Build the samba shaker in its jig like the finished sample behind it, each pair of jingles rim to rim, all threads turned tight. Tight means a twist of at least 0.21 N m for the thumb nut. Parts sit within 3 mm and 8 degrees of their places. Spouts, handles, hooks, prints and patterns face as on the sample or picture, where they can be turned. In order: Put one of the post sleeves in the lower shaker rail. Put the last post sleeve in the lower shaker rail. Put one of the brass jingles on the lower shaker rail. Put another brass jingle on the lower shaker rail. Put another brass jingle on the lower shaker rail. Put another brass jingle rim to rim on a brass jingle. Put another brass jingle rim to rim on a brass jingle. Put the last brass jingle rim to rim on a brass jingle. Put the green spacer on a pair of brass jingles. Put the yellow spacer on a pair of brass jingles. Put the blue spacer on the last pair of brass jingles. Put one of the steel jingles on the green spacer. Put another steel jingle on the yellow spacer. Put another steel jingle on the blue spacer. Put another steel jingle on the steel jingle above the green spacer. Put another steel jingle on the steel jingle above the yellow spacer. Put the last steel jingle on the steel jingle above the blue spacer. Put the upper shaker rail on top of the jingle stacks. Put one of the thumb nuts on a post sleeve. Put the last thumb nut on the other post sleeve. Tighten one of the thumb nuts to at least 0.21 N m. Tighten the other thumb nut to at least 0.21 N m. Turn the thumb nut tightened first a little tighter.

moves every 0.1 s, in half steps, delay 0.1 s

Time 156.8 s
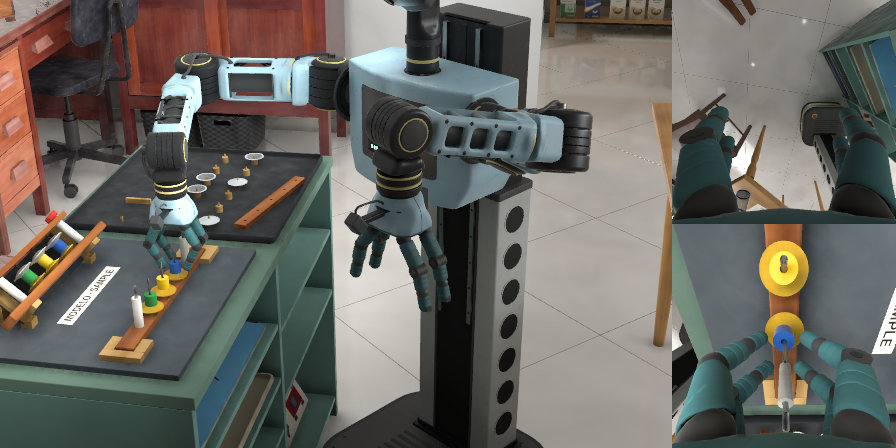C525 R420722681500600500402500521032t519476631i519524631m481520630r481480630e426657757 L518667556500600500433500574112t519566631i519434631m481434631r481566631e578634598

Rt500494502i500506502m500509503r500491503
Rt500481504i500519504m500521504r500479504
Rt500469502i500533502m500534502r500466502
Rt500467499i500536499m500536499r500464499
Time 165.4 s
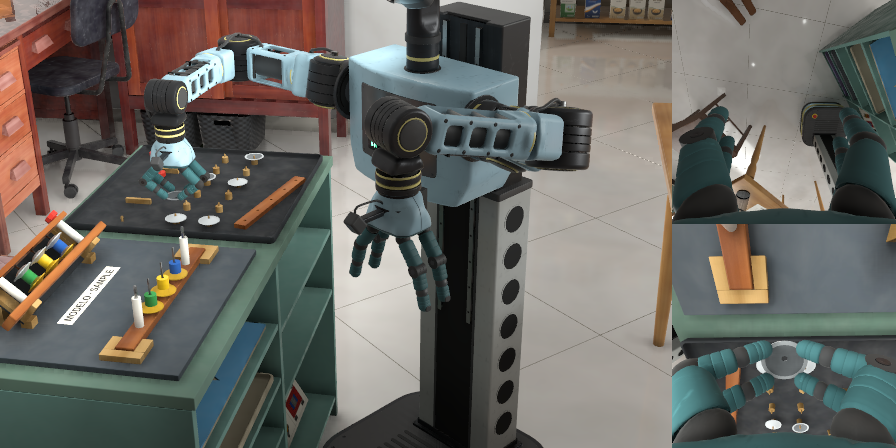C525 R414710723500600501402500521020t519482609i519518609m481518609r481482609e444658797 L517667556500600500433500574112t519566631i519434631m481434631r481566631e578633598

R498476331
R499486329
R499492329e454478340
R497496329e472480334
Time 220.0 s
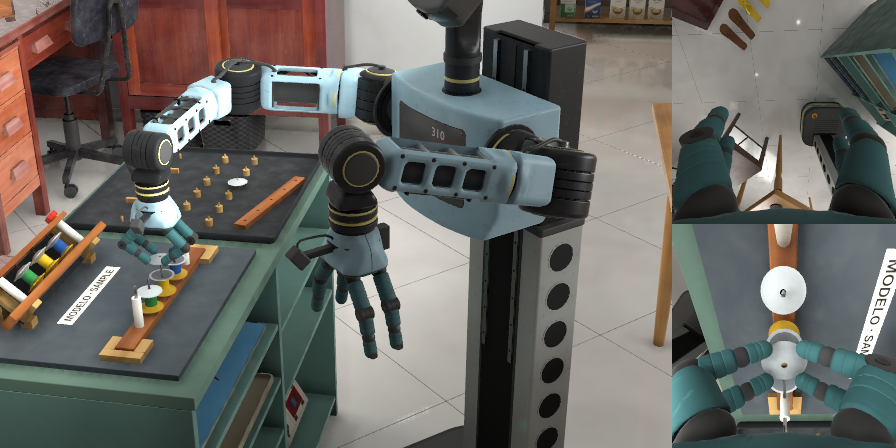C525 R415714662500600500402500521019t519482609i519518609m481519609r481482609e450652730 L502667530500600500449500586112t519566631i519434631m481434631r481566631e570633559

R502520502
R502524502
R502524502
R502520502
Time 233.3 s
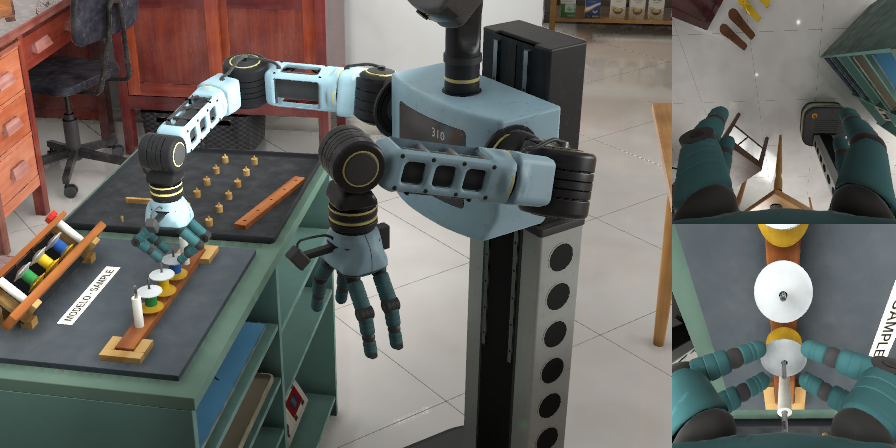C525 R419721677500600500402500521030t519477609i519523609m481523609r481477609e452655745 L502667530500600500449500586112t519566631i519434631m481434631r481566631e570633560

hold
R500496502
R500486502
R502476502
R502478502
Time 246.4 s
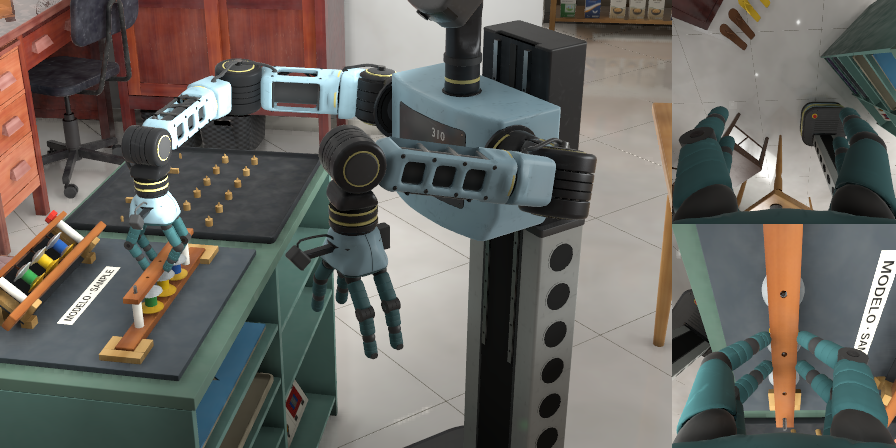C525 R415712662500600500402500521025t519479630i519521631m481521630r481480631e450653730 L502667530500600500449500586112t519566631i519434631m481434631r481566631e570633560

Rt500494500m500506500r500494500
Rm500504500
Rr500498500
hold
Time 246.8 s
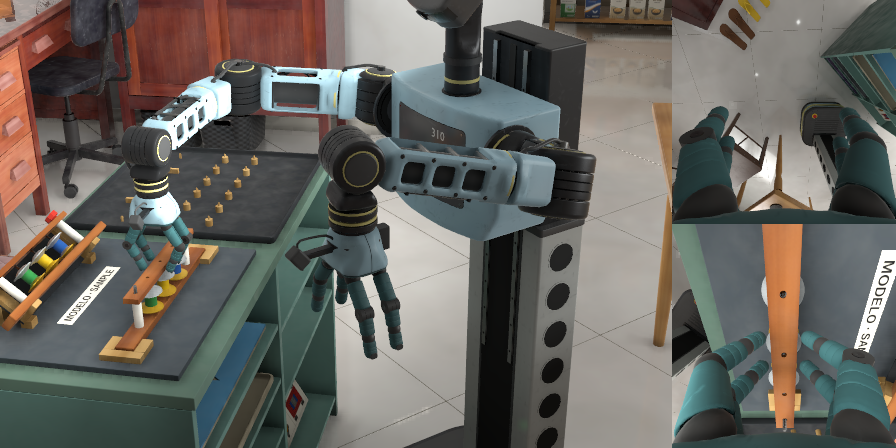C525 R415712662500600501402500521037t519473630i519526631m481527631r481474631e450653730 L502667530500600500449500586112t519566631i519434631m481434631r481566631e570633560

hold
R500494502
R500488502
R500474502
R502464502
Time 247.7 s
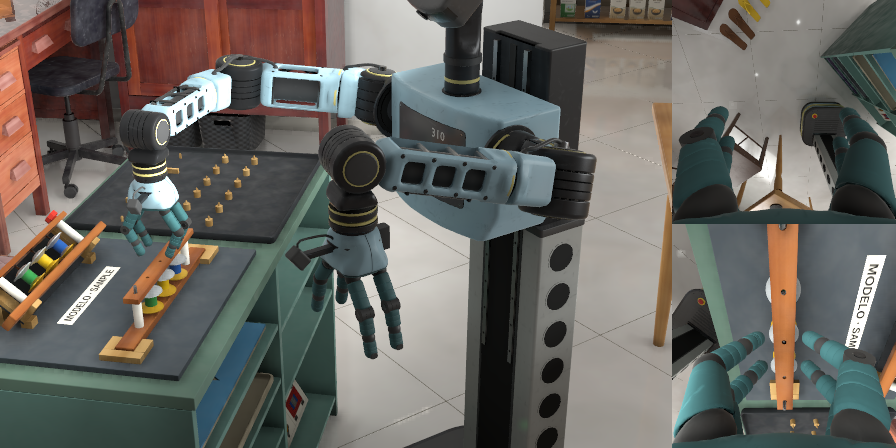C525 R415703662500600500402500521038t519473630i519527631m481527631r481473631e450650730 L502667530500600500449500586112t519566631i519434631m481434631r481566631e570633560

R501482504500498500500
hold
hold
R502498502
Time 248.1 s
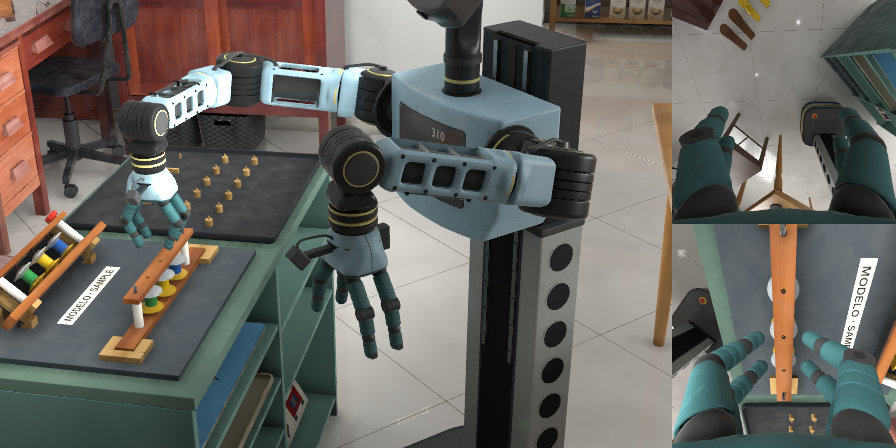C525 R415700662500600500402500520038t519473630i519527631m481527631r481473631e450649730 L502667530500600500449500586112t519566631i519434631m481434631r481566631e570633560

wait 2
B499497501
B495490505
B489478511
B483467517
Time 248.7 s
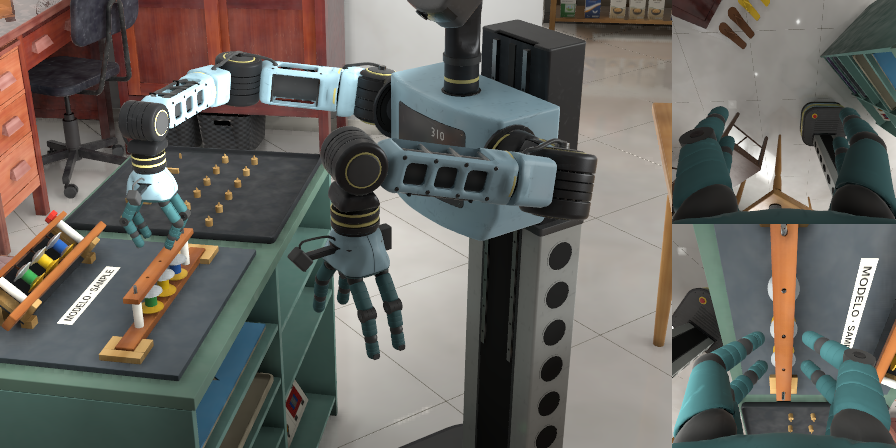C525 R415701662500600501402500519038t519473630i519527631m481527631r481473631e449649731 L503668532500600501448500586112t519566631i519434631m481434631r481566631e571633561

B478457522
B474450525
B472444528
B471441529
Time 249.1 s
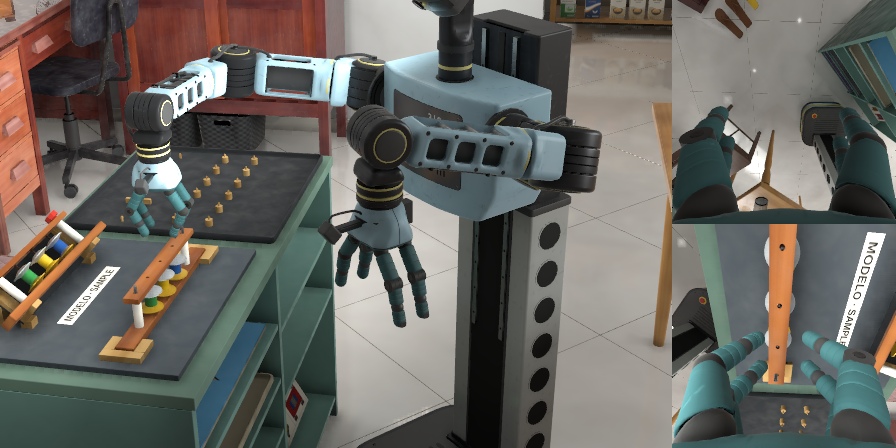C525 R415700675500600500401500513038t519473630i519527631m481527631r481473631e446649744 L512667550500600500443500582112t519566631i519434631m481434631r481566631e577633581

B471441530
B473445528
B475450526
B478457522
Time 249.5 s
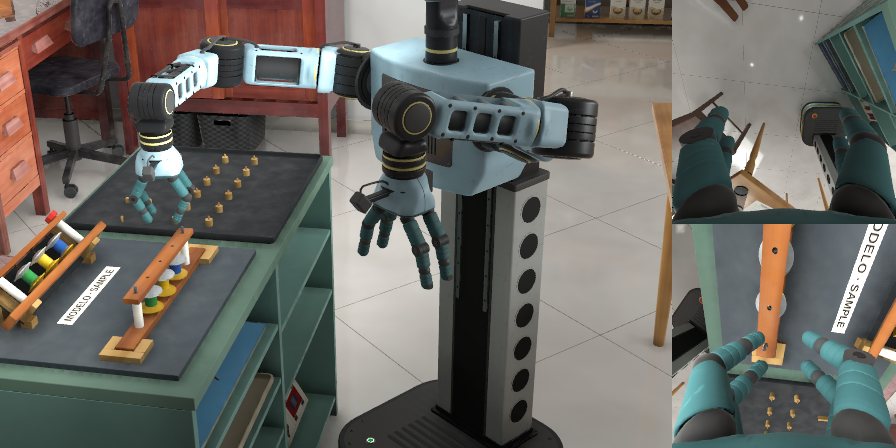C525 R414700689500600500400500504038t519473630i519527631m481527631r481473631e438649760 L521667574500600500436500577112t519566631i519434631m481434631r481566631e583633609

B483466517
B489477511
B494489506
hold
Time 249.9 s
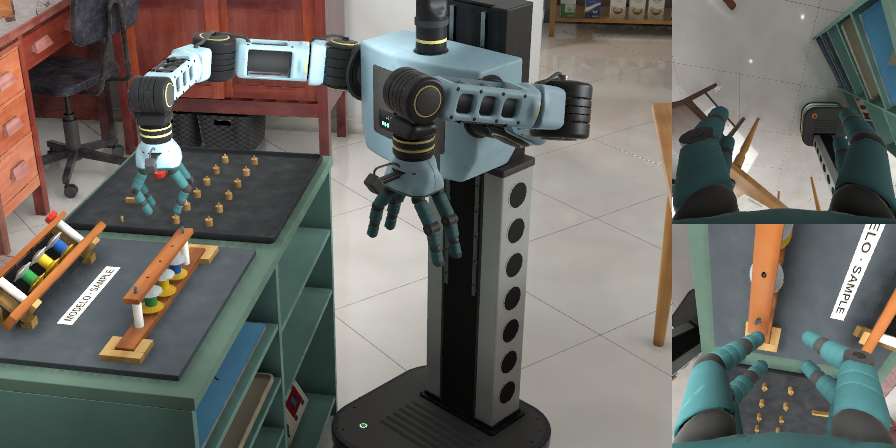C525 R413700697500600500400500500038t519473630i519527631m481527631r481473631e433649770 L524667587500600500433500574112t519566631i519434631m481434631r481566631e585633627

hold
hold
hold
hold
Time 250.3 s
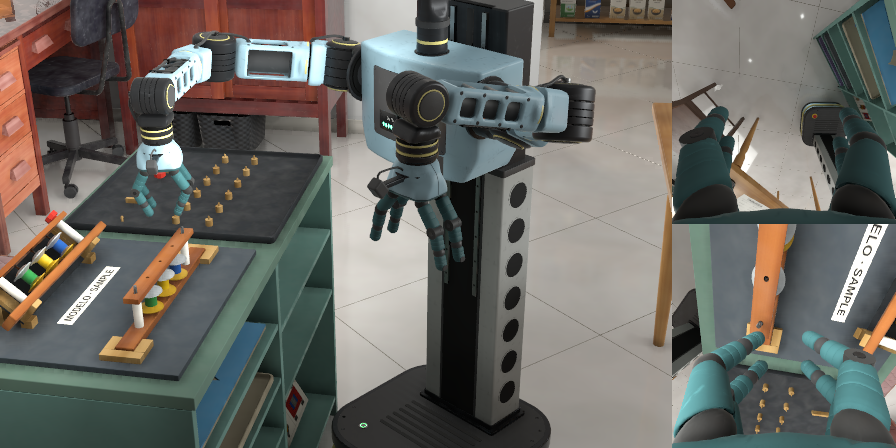C525 R413700696500600501400500499038t519473630i519527631m481527631r481473631e433649770 L525668585500600500433500574112t519566631i519434631m481434631r481566631e586633628

hold
hold
hold
R500500510500512500500
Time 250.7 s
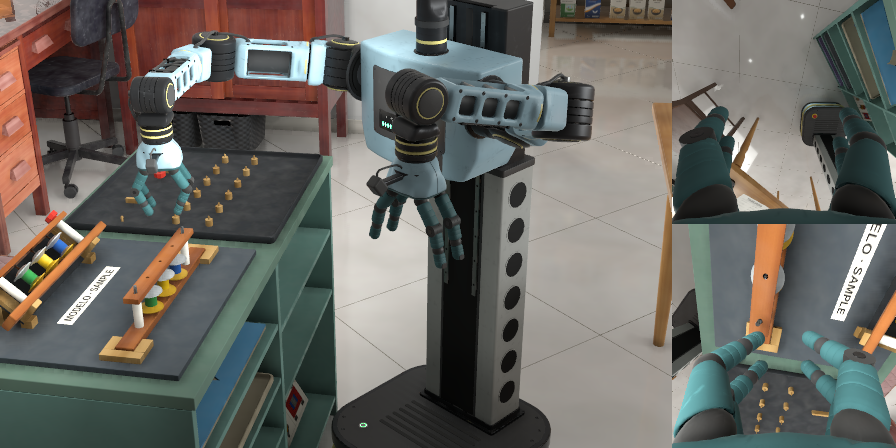C525 R413700696500600500400500499038t519473630i519527631m481527631r481473631e433649771 L525667586500600500433500574112t519566631i519434631m481434631r481566631e586633628

R499500523500526500500i500499500r500501500
R494504540500534500500t500503500i500494499m500495499r500506499
R491506557500538500500t500499500i500499500m500500501r500501500
R488508578500538500500t500504500i500494499m500494500r500506499
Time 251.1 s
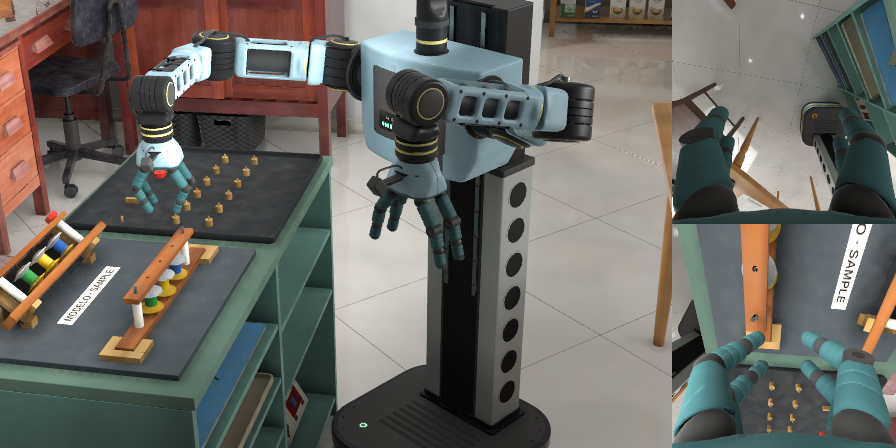C525 R412701700500600500401500513035t519474630i519525631m481526630r481475631e433649773 L525667586500600500433500574112t519566631i519434631m481434631r481566631e586633628

R483510597500538500500t500500501i500503501m500501501r500497501
R480514619500538500500
R477518635500538500500
R476520648500538500500t500499500i500502500m500502500r500498500
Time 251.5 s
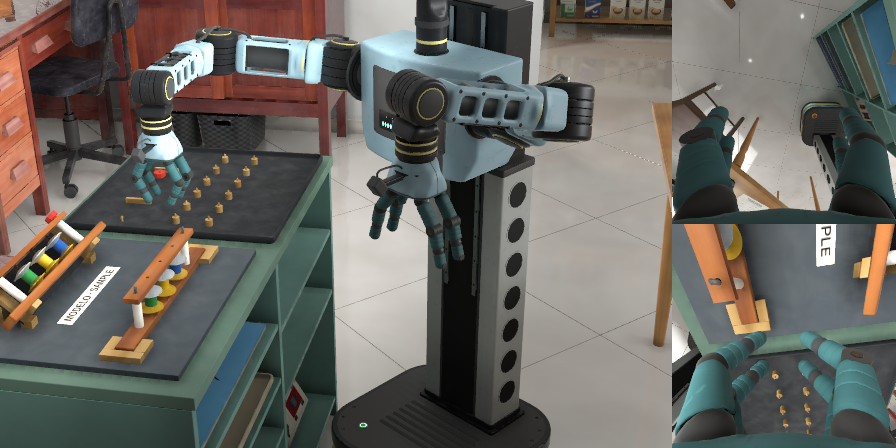C525 R409703717500600500406500535035t519474631i519525631m481525631r481475631e433651788 L525667586500600500433500574112t519566631i519434631m481434631r481566631e586633628

R475520656502538500500
R474520659502538498500
R474520661502538498500
R474520659502538500500
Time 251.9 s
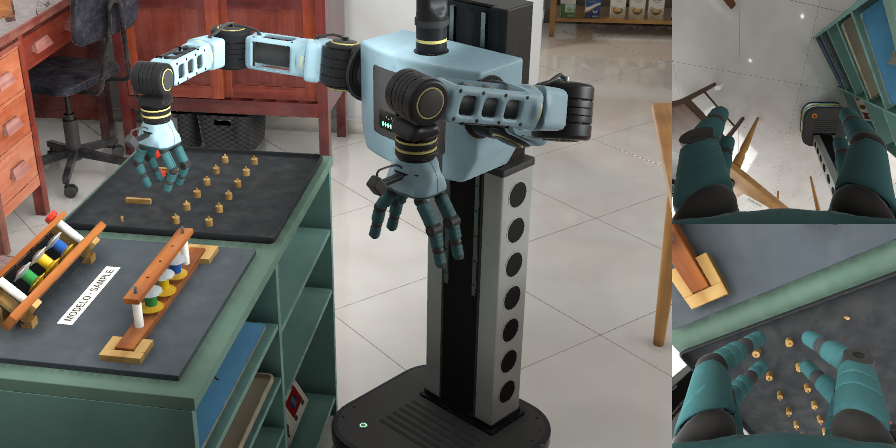C525 R405706743500600500417500555037t519473631i519526631m481526631r481473631e439655809 L525667586500600500433500574112t519566631i519434631m481434631r481566631e586633628

R474520661502538500500
R474522661502538500500
R474522661502540500500
R474520661502540500500e563518558 Le498500500
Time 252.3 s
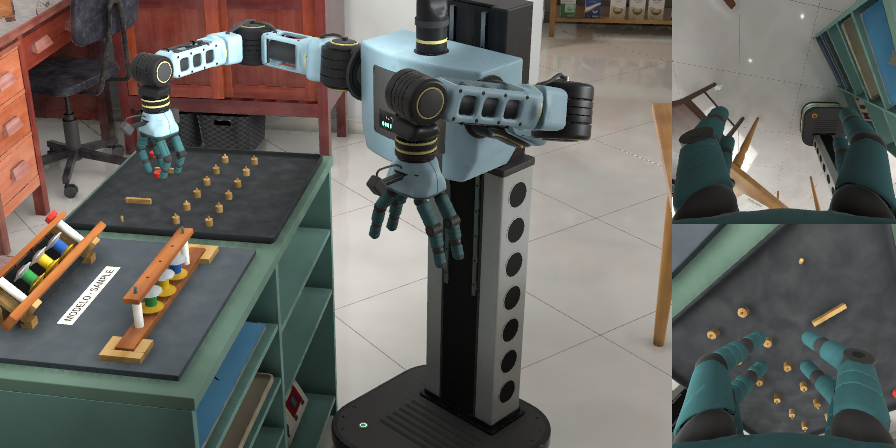C525 R400710769500600499431501572037t519473631i519526631m481527631r481473631e450658825 L525667586500600500433500574112t519566631i519434631m481434631r481566631e586633628

R474520659502538500500
R474520659502538500500
R474522659502538500500
R474522661502538502500
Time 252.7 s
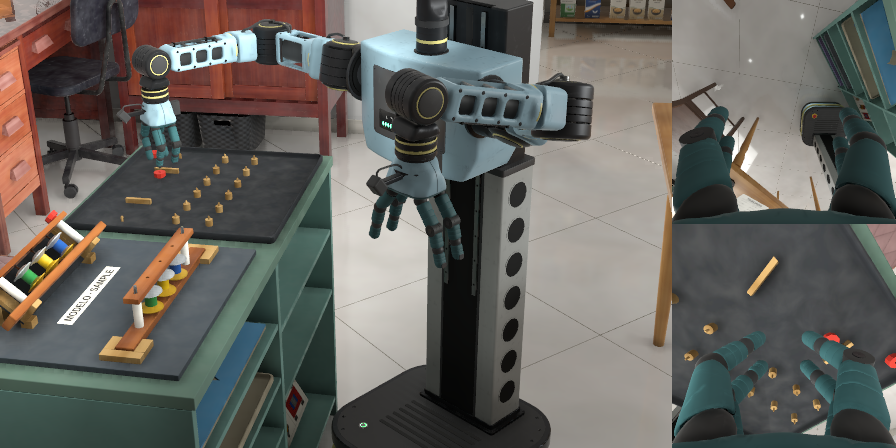C525 R395714796501600500449501586037t519473631i519526631m481527631r481473631e460660835 L525667586500600500433500574112t519566631i519434631m481434631r481566631e585633628

R474520659502538502500
R473520657502538502500
R474518650502538502500e504506501
R477520635502538502500
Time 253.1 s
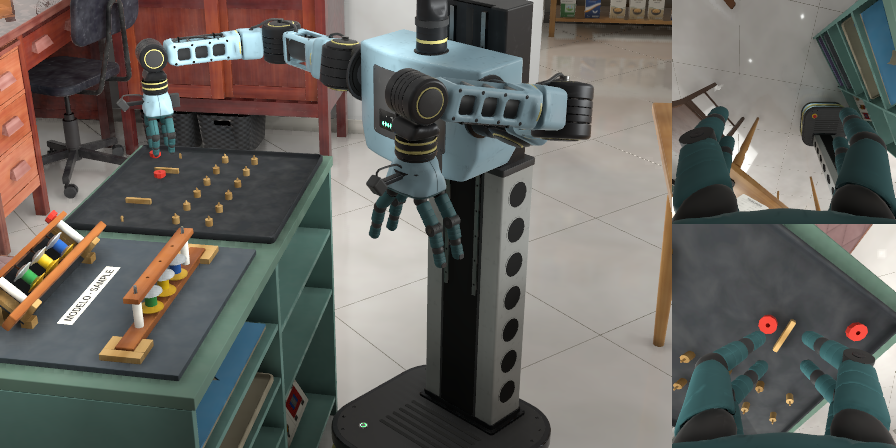C525 R391718823501600500470501595037t519473631i519526631m481527631r481473631e465661838 L525667586500600500433500574112t519566631i519434631m481434631r481566631e585633628

R482522618502538502500
R485530593502538502500
R488534568502536502500
R494534538502528502500
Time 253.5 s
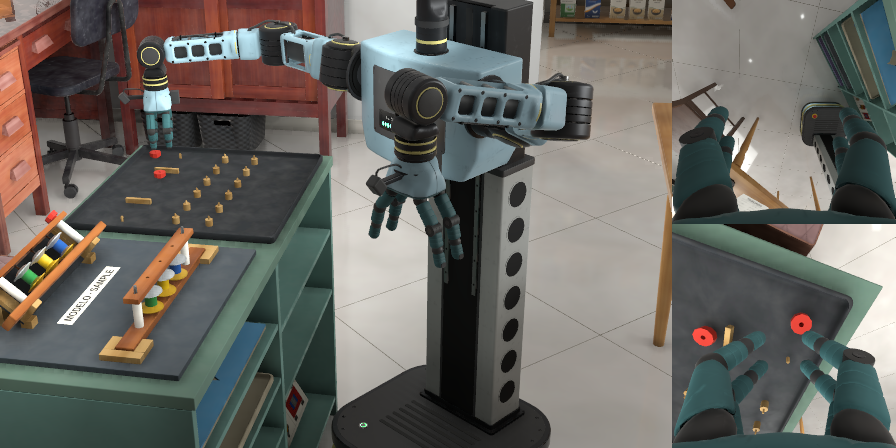C525 R387722842501600499492501600037t519473631i519527631m481527631r481473631e464662837 L525667586500600500433500574112t519566631i519434631m481434631r481566631e585634628

R498528519502520502500
R499516506
hold
hold
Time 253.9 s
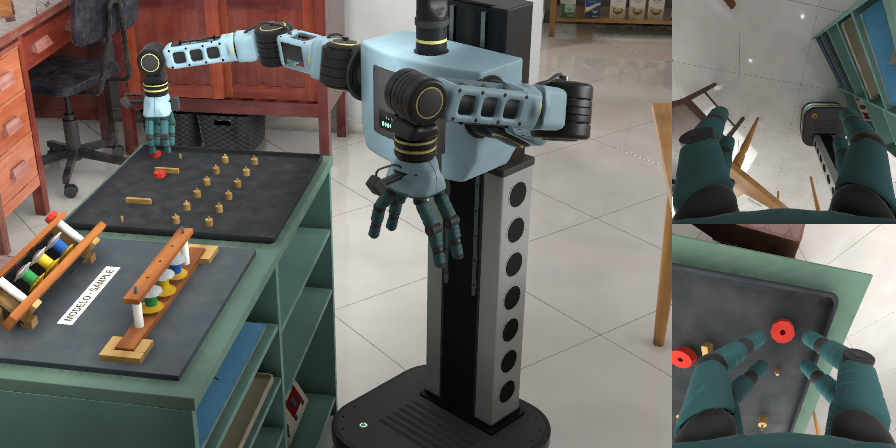C525 R386727846500600500504500600037t519473631i519527631m481527631r481473631e462662836 L525667586500600500433500574112t519566631i519434631m481434631r481566631e585634628

R502498500500500500500
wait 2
R502506498
R504512497
R504516497
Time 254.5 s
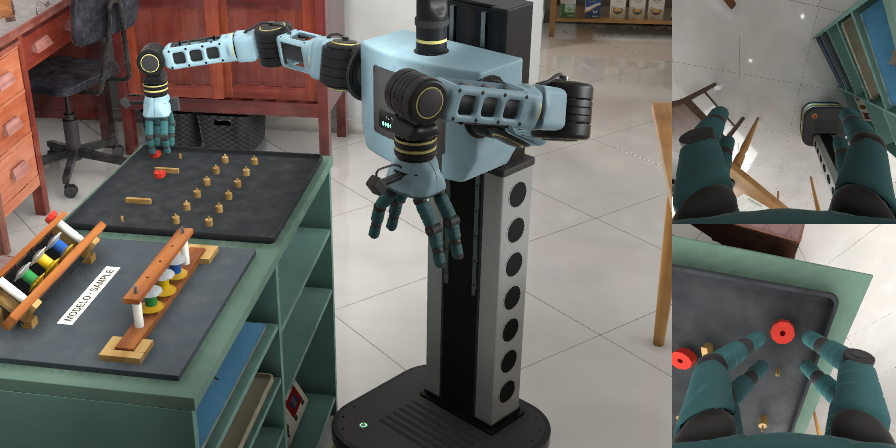C525 R386727846500600500504500600037t519473631i519527631m481527631r481473631e461662836 L525667586500600500433500574112t519566631i519434631m481434631r481566631e585633628

R502516498t500505500i500495500m500495500r500505500
R502512500
R502510500t500505500i500495500m500495500r500505500
Rt500505500i500495500m500495500r500505500
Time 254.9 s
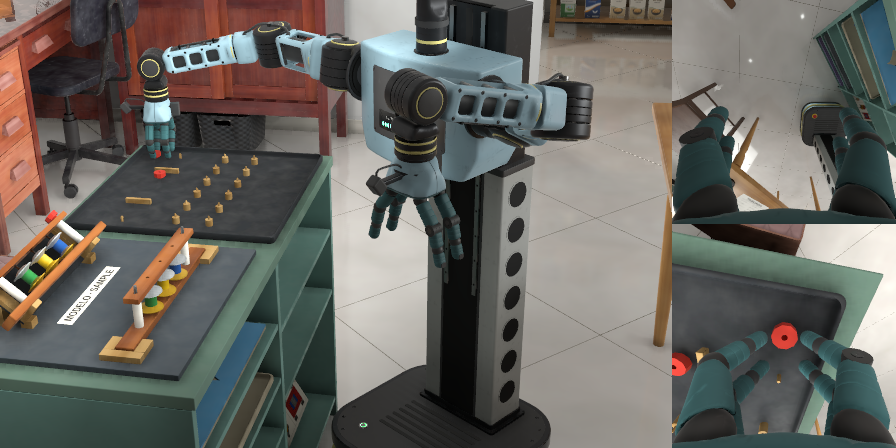C525 R386730845500600500504500600031t519477631i519524631m481524631r481476631e461662836 L525667586500600500433500574112t519566631i519434631m481434631r481566631e585633628

Rt500505500i500495500m500495500r500505500
Rt500502500i500498500m500498500r500502500
Rt500505498i500493498m500493498r500507498
Rt500508497i500486495m500488496r500512496
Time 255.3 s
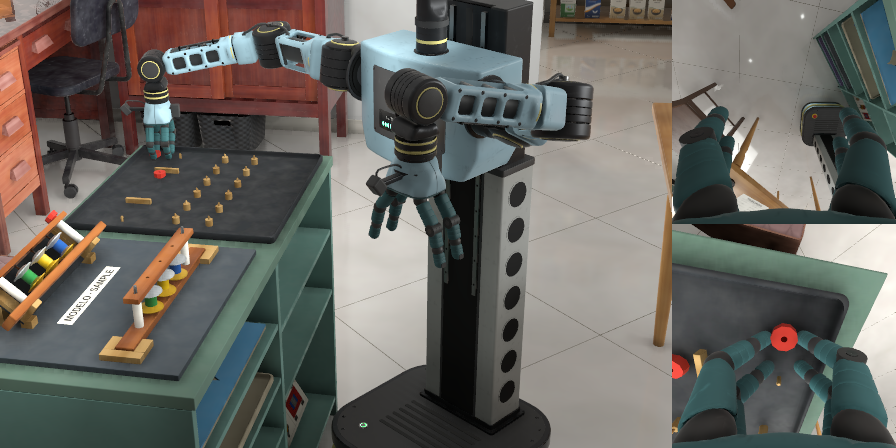C525 R386731845500600500504500600023t519481631i519520631m481519631r481481631e461662835 L525667586500600500433500574112t519566631i519434631m481434631r481566631e585633628

Rt500511496i500483493m500485494r500515494
Rt500509497
Rt500511496i500482494m500492497r500508497
Ri500483494m500496499r500504499
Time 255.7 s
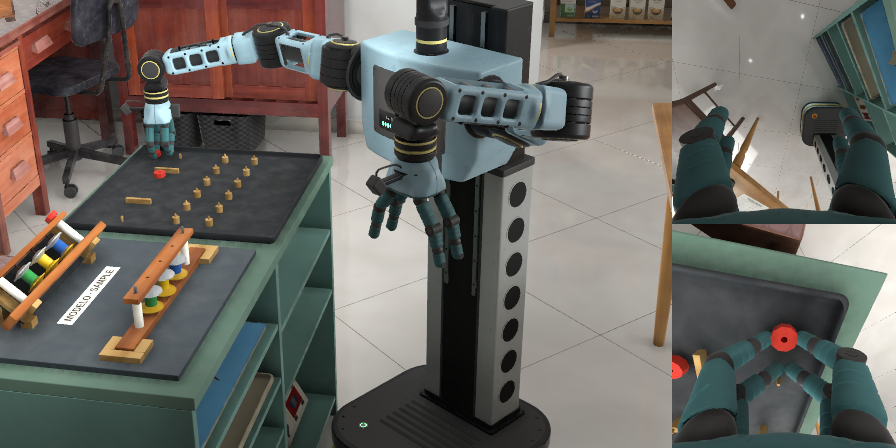C525 R386731845500600500504500600021t519482631i519519630m481507627r481493627e461662836 L525667586500600500433500574112t519566631i519434631m481434631r481566631e585634628

Ri500484494m500497499r500503499
R504496499t500510497i500484494
Rt500509497i500485495m500498499r500502499
Rm500499500r500501500
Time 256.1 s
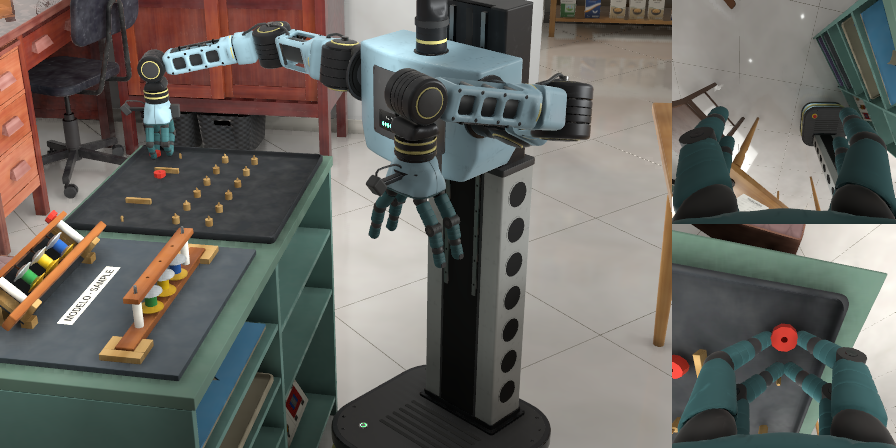C525 R386731845500600500504500600020t519482630i519519631m481506627r481493627e461662836 L525667586500600500433500574112t519566631i519434631m481434631r481566631e585633628

Rt500508498i500486496
Ri500487496m500500501r500501500
Rr500500499
Rt500507498i500488496m500501500r500499500
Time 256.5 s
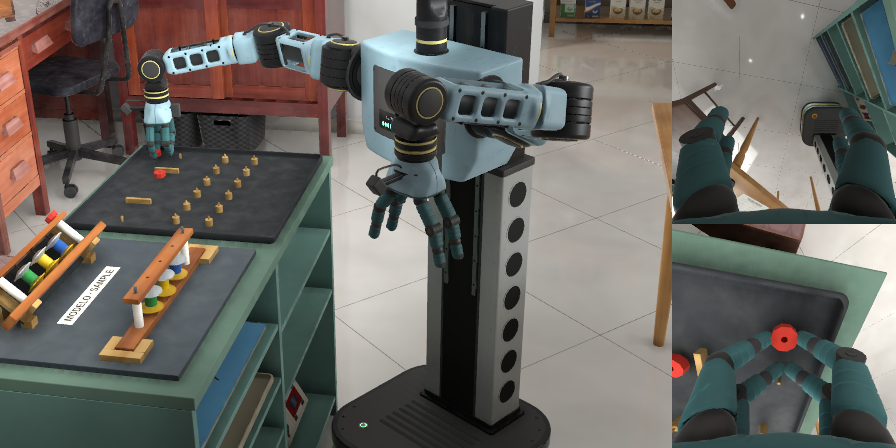C525 R387731845500600500504500600021t519482631i519519631m481507628r481493627e461662836 L525667586500600500433500574112t519566631i519434631m481434631r481566631e585633628

R502494500t500506498i500491497m500503500r500497501
R502488500t500505499i500492498m500504501r500496502
R502476500
R504464499t500506499i500490497m500501501r500499501
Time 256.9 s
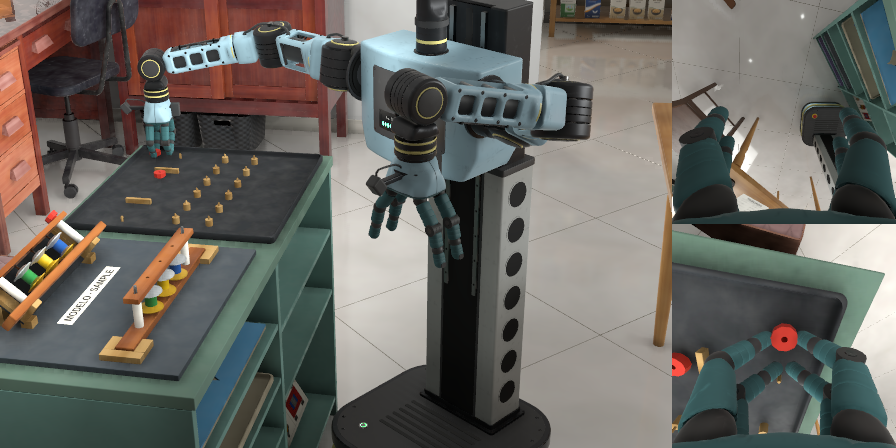C525 R387730845500600500504500600021t519482631i519519631m481510628r481490628e461662836 L525667586500600500433500574112t519566631i519434631m481434631r481566631e585633628

R504448499t500506498m500499500
R502432500m500499500
R502418500t500505498i500492497m500501500r500498500
R502406500t500503499i500493498m500503501r500497501
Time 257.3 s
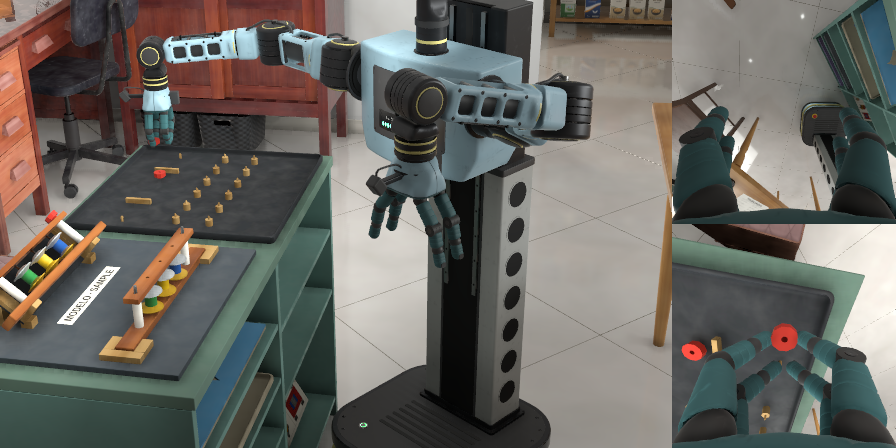C525 R387721845500600500504500600021t519482631i519519631m481510629r481490629e463661837 L525667586500600500433500574112t519566631i519434631m481434631r481566631e585633628

R504404499i500494498m500504501
R502412500t500505499i500491498m500501500r500499500
R502430500t500507498i500489497m500497499r500503499
R502448500i500488496m500495498r500504498
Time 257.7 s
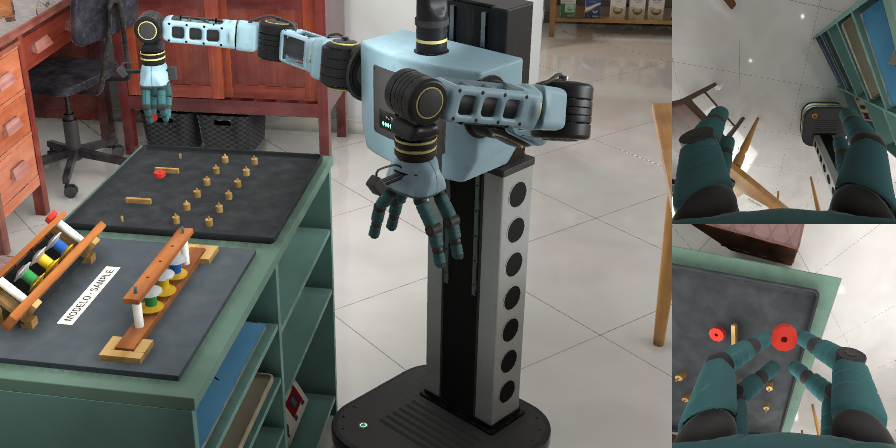C525 R387706845500600500504500600022t519481631i519519631m481513629r481487629e463660837 L525667586500600500433500574112t519566631i519434631m481434631r481566631e585633628

R502468500m500496499
R502482500i500490496m500499499r500501499
Rt500506498i500491497m500501500r500499500
Rm500502501r500498501
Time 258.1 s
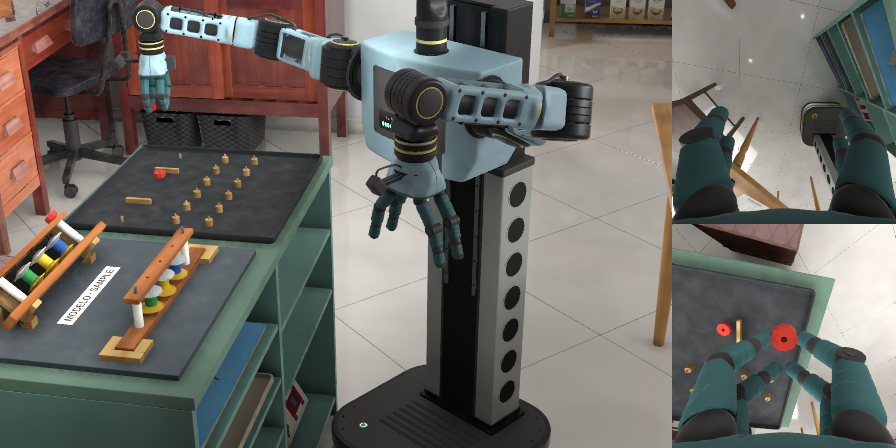C525 R387700845500600500504500600021t519481631i519519631m481509628r481491628e461659836 L525667586500600500433500574112t519566631i519434631m481434631r481566631e585633628

hold
Ri500490497m500500501r500501500
Rt500507498i500489497m500499500 B501501501
B508504509
Rt500506498i500490497 B521510522
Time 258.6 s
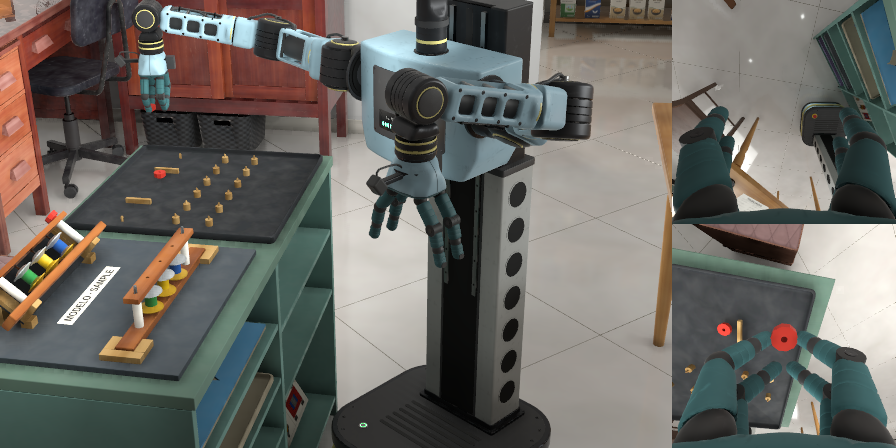C525 R386700844500600500503500600021t519482631i519519631m481510629r481490628e461659836 L525667586500600500432500574112t519566631i519434631m481434631r481566631e585634628

Ri500491497m500501500r500499501 B534517537
Rt500505499m500502500r500498501 B543522547
Rt500504499i500492498 B546523551
Rr500498501 B543521547
